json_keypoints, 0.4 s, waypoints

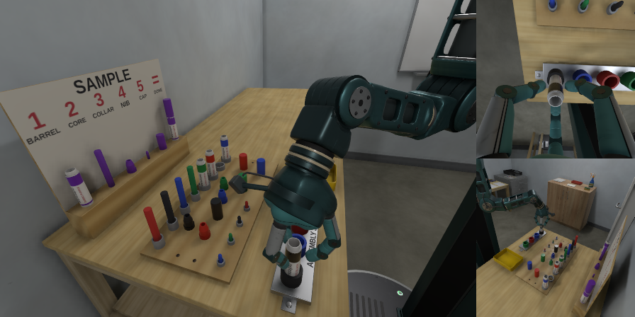R 312 261 81, 0 0 -100, -45 -89 0, 37, tips 0 -27 152, 23 13 152, -22 13 152. Base. Camera 289 520 406, 35 -79 -50, -93 -36 -6
{"arm": {"points": [312.2, 261.2, 201.2, 324.8, 286.5, 81.2, 299.4, 235.9, 81.2], "thumb": [0.0, -27.3, 151.8], "index": [23.0, 13.3, 151.8], "middle": [-22.4, 12.9, 151.8]}, "base": [0.0, 0.0, 0.000]}

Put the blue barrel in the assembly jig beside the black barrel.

{"arm": {"points": [312.8, 261.1, 225.3, 319.6, 274.8, 105.3, 305.9, 247.6, 105.3], "thumb": [0.0, -12.4, 146.6], "index": [5.7, 2.7, 143.6], "middle": [-5.0, 2.3, 143.5]}, "base": [0.1, 0.0, 0.000]}
